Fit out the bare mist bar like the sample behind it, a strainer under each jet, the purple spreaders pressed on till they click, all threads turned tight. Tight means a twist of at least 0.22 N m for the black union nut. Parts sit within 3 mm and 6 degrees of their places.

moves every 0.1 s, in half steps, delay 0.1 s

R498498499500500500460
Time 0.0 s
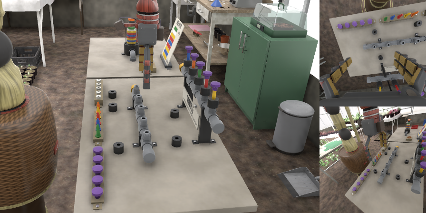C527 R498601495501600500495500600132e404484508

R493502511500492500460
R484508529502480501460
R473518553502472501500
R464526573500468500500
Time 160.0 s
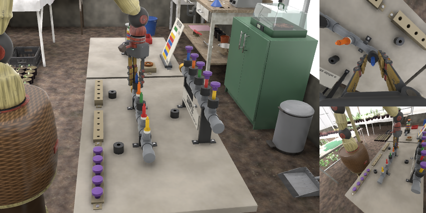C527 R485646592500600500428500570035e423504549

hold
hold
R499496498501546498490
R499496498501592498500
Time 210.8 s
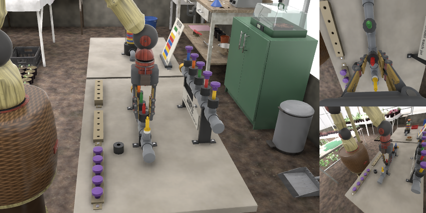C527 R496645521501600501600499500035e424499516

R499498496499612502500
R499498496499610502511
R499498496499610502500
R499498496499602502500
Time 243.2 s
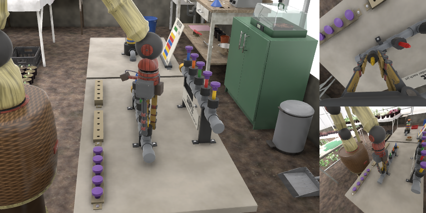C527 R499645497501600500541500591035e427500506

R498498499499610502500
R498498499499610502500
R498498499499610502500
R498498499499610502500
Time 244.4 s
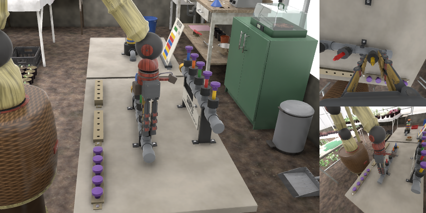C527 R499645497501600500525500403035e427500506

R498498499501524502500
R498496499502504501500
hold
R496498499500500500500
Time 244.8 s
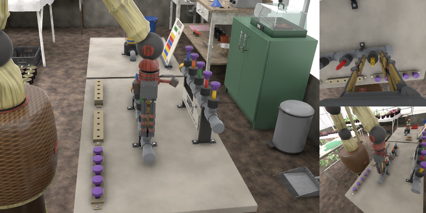C527 R500645497500600500506500400046e427500506

hold
hold
hold
R498496499500454500500
R498496499500408500500
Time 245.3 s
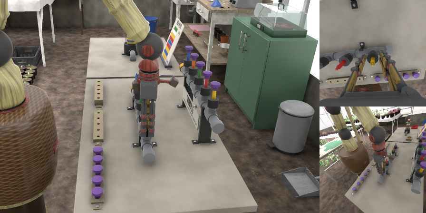C527 R499645497500600500506500400046e427500506

R498496499500388500500
R498496499502388501500
R498498499502388499500
R498498499502388499500
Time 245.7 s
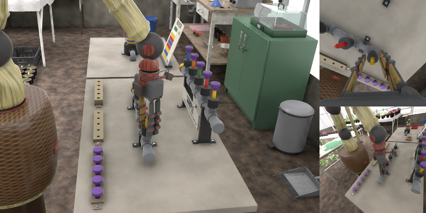C527 R499645497499600500572500431046e427500506

R498498499500388500500
R498496499500388500500
R498496499502388501500
R498496499502388501500
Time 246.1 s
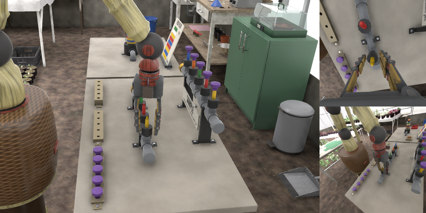C527 R499645497500600500600500507046e427500506

R498498499501388498500
R498498499501388498500
R496496499500388500500
R498496499502388501500
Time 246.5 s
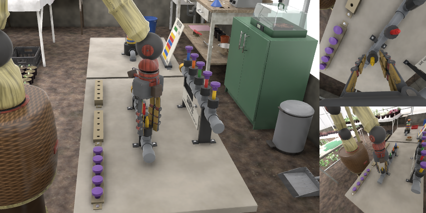C527 R499645497500600500562500579046e427500506

R498498499502388501500
R498498499501388498500
R498496499501386498500
R498496499500386500500
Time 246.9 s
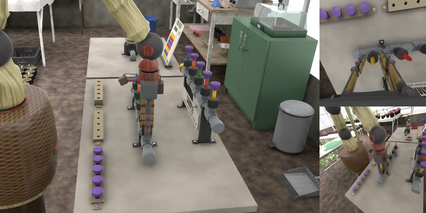C527 R499645497500600500483500599046e427500506

R498496499500388500500
R498498499500388500500
R498498499502388501500
R498496499502388501500
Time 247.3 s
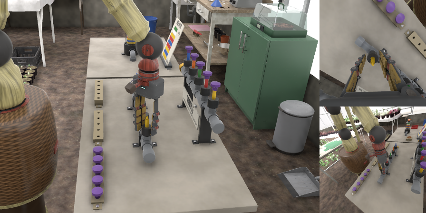C527 R499645497500600500415500553046e427500506

R498496499501388498500
R498496499501388498500
R496498499500388500500
R498498499502390501482
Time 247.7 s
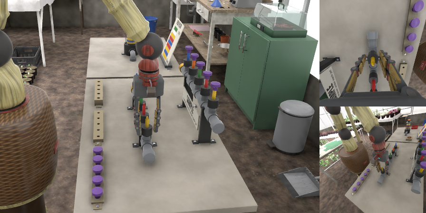C527 R499645497500600500404500473046e427500506

R498498499502398501500
R498496499501412498500
R498496499501446498500
R498496499500480500500
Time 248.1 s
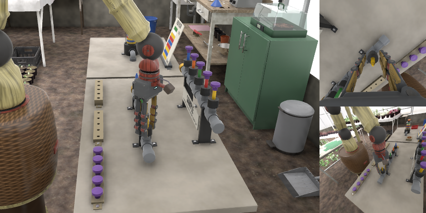C527 R499645497500600500448500415046e427500506

hold
hold
hold
hold
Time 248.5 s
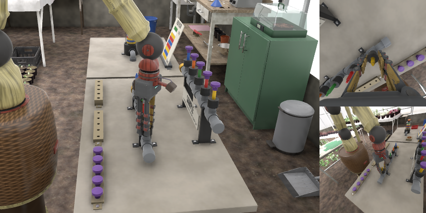C527 R499645497500600500456500410035e427500506

R498498499500546500500
R498498499500592500490
R498498499500610500500
R498498499498610499500
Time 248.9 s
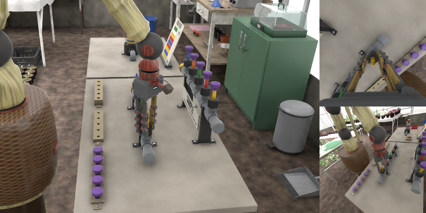C527 R499645497500600500429500430035e427500506

R498498499498610499500
R498498499500610500500
R498498499499610502500
R498498499499610502500
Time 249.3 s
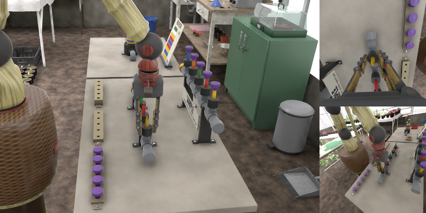C527 R499645497500600500400500504035e427500506

R498498499500612500500
R498498499500612500500
R498498499499610502500
R498498499499610502500
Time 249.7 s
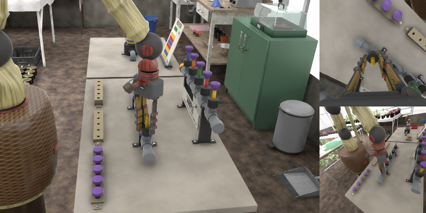C527 R499645497501600500435500576035e427500506

R498498499500612500500
R498498499500612500500
R498498499500610500500
R498498499498610499500
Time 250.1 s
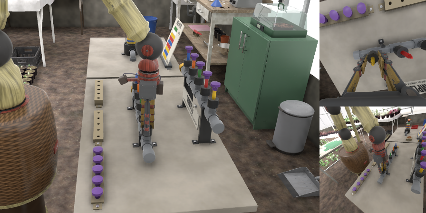C527 R499645497500600500511500599035e427500506

R498498499498610501500
R498498499498612501500
R498498499498612501500
R498498499498610501500
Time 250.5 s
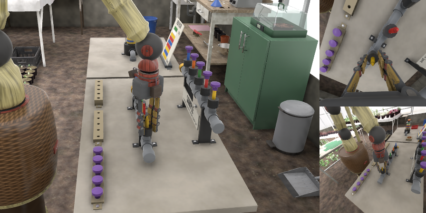C527 R499645497500600500581499559035e427500506

R498498499499610502500
R498498499499610502500
R498498499499610502500
R498498499499612502500
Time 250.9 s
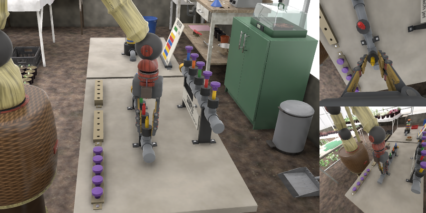C527 R499645497501600500598499482035e427500506

R498498499499612502500
R498498499499610502511
R498498499499610502500
R498498499501604502500
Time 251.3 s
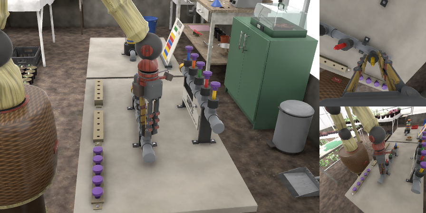C527 R499646497501600500554499416035e427500506

R500496500501566502500
R498496499499524502500
hold
hold
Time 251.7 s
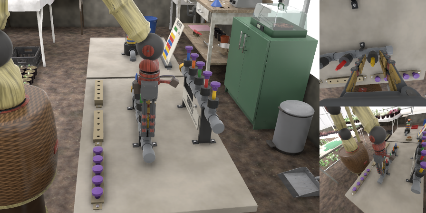C527 R500645497500600500506500400046e427500506

hold
hold
R498498499501454498500
R498498499501408498500
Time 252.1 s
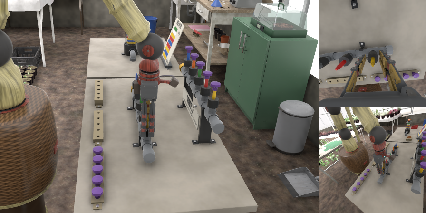C527 R499646497499600500510500401046e428500506

R498496499500388500500
R498496499502388501500
R498496499502388501500
R498498499502388501500
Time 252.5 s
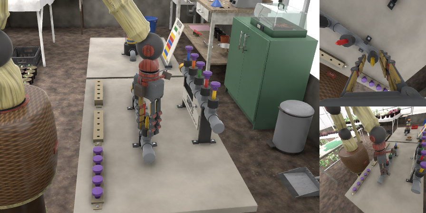C527 R499646497500600500579500439046e427500506

R498496499501388498500
R498496499501388498500
R496496499500388500500
R498498499502388501500
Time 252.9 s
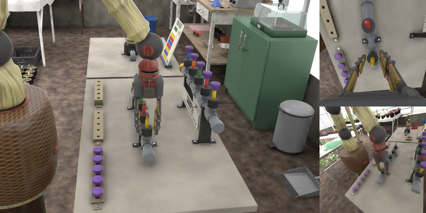C527 R499645497500600500598500518046e427500506

R499498498502388501500
R499498498500388500500
R498496499501388498500
R498496501502388499500
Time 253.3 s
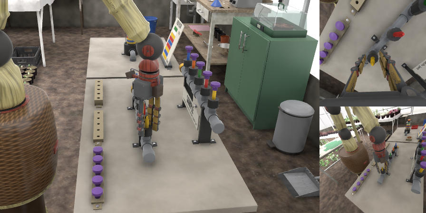C527 R500646497500600500553500585046e427500506

R498496499500388500500
R499498498500388500500
R498498499500388500500
R498498499500388500500
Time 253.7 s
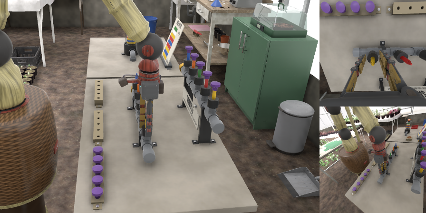C527 R499646497500600500473500596046e427500506

R498496499502388499500
R498496499502388499500
R498496499500388500500
R498498499500388500500
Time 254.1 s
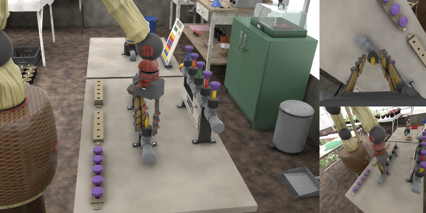C527 R499645497500600500410500544046e427500506

R498498499500388500500
R496498499501388498500
R498496499502388499500
R498496499502388501482
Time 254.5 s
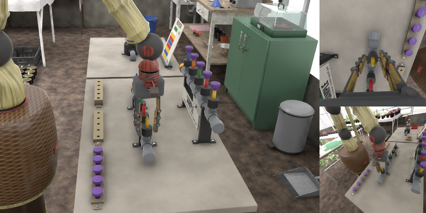C527 R499646497500600500407500464046e427500506

R498496499500396500500
R498498499501410498500
R498498499501446498500
hold
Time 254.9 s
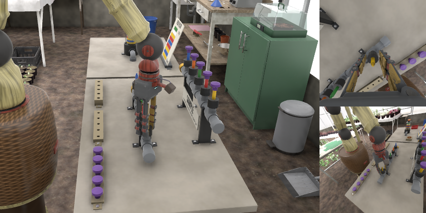C527 R500646497500600500453500412041e427500506

R498496499500498500500
hold
hold
hold
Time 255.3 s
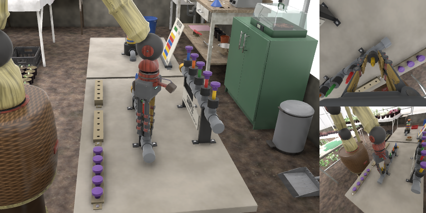C527 R500646497500600500456500410035e427500506

R498496499500546500490
R498496499500592500500
R498496499499610502500
R498496499499610502500
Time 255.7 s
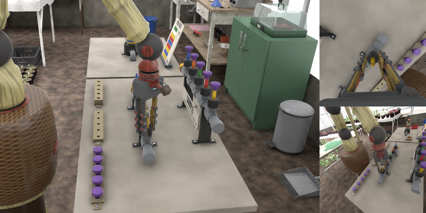C527 R500646497500600500422500437035e427500506

R498496499499610502500
R498496501498610501500
R498496501498612501500
R498496501499612502500
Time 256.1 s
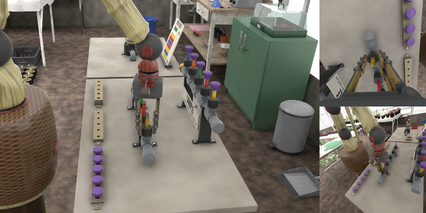C527 R499646497501600500401501514035e427500506

R498496501499610502500
R498496501499606502500
R498496499500582500500
R498496499500554500500
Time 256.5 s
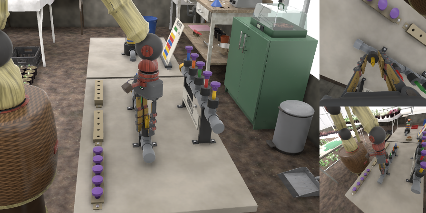C527 R499646497501600500440501580035e427500506

R500496500500538500500
R500496500500536500500
R500496500500536500500
R500496500500542500500
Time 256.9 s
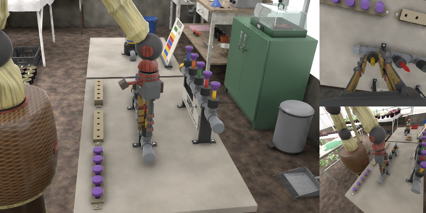C527 R499646497500600500466500594035e427500506

R500496500500568500500
R500496500500594500500
R500496500500608500500
R500496500500610500500
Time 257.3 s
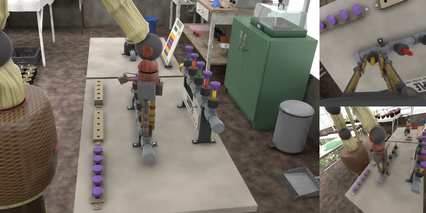C527 R499646497500600500521500598035e427500506

R500496500499610502500
R500496500499612502500
R500496500499612502500
R500496500498610501500
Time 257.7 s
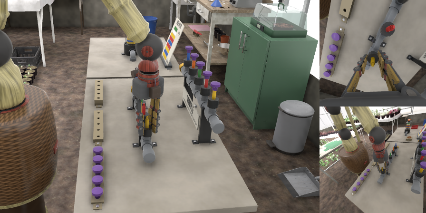C527 R499646497500600500586500550035e427500506

R498496499498610501500
R498496499498612501500
R499496498498612501500
R499496498499610502500
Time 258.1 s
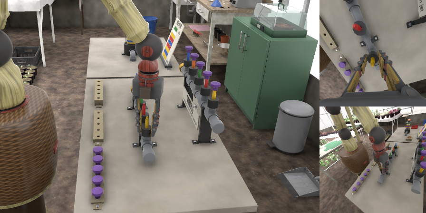C527 R499646497500600500596500471035e427500506

R499496498499610502500
R498496499499612502511
R498496499499612502500
R498496499499604502500
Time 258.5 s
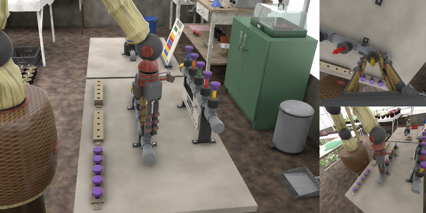C527 R499646497501600500544500410035e427500506

R498496499499564502500
R496496499499524502500
hold
R498498499
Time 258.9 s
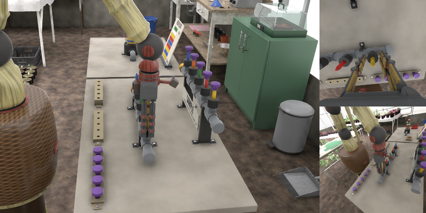C527 R499646497500600500505500400046e428500506

hold
hold
hold
R498496499501454498500
R498496499502406499500
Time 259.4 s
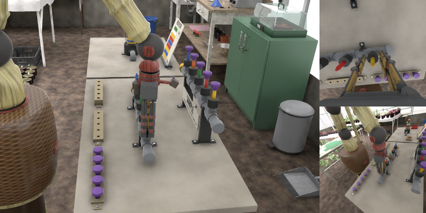C527 R500646497499600500506500400046e428500506

R496496499502388501500
R498498499500388500500
R498498499501388498500
R498498499502388501500
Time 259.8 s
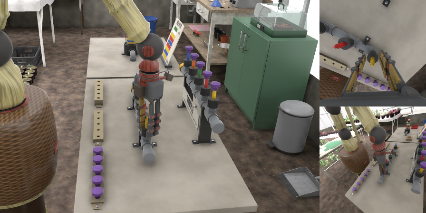C527 R500646497500600500572500431046e428500506

R496496499502388501500
R498496499501388498500
R498496499501388498500
R498498499500388500500
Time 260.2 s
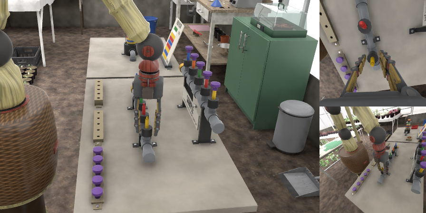C527 R499646497500600500600500507046e427500506

R498498499500388500500
R498498499502388501500
R498496499502388501500
R498496499500392500482
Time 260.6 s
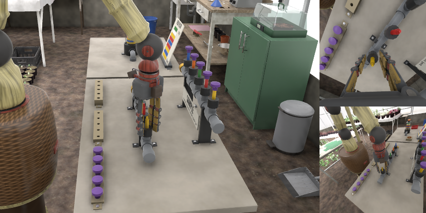C527 R499646497500600500562500579046e428500506

R498496499501410498500
R498498499500432500500
R498498499500462500500
R498496499
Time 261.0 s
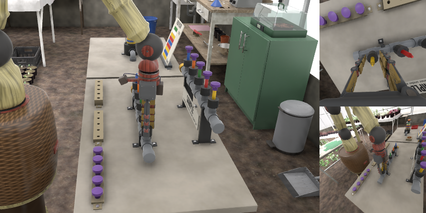C527 R499646497500600500499500600045e427500506

hold
hold
hold
hold
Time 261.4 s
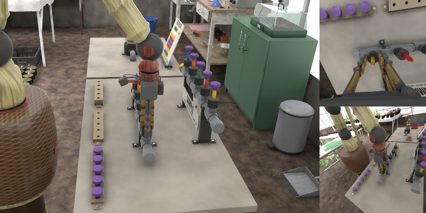C527 R500646497500600500494500600035e427500506

R498496499500546500490
R498496499500594500500
R498496501500612500500
R498496501500612500500
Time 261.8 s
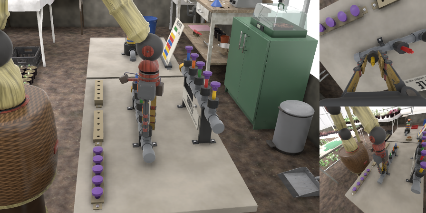C527 R500646497500600500527500596035e427500506

R498496501500612500500
R498496501498608499500
R498496501498588501500
R498496501499566502500
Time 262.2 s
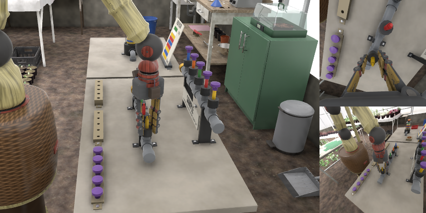C527 R499646497500600500589500546035e427500506

R499496502499552502500
R499496502499548502500
R500496500499546502500
R500496500499546502500
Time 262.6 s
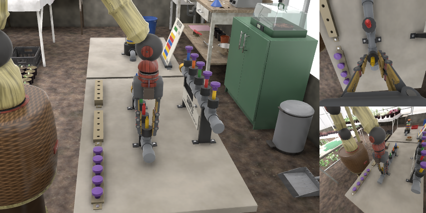C527 R499646497500600500600500504035e427500506

R500496500499546502500
R500496500499546502500
R500496500499546502500
R500496500499548502500
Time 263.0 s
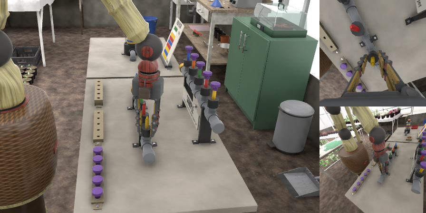C527 R499646497500600500595500470035e427500506

R500496500499548502500
R498498499500498500500
hold
hold
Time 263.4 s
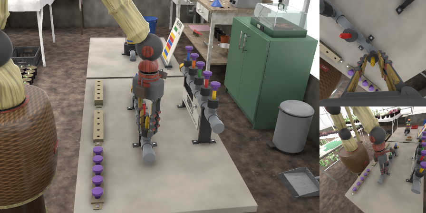C527 R499646497500600500587500450035e427500506

hold
hold
R498498499500516500500
R498498499500532500500
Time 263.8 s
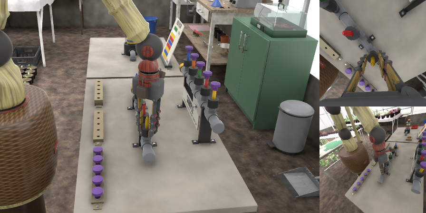C527 R499646497500600500589500454035e427500506

R498498499500528500500
hold
hold
R499498498500504500517
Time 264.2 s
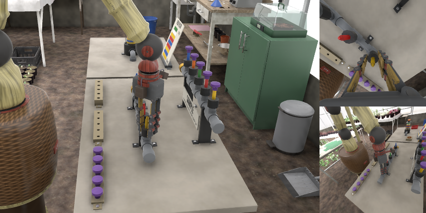C527 R499646497500600500582500442035e427500506

hold
hold
hold
R496496499
hold
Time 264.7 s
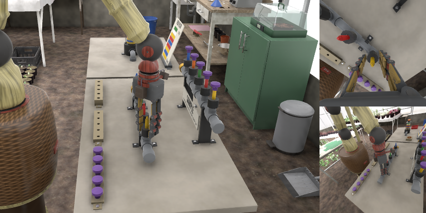C527 R499646497500600500581500441048e428500506

hold
hold
R500486500501500498492
R500474500501496498500
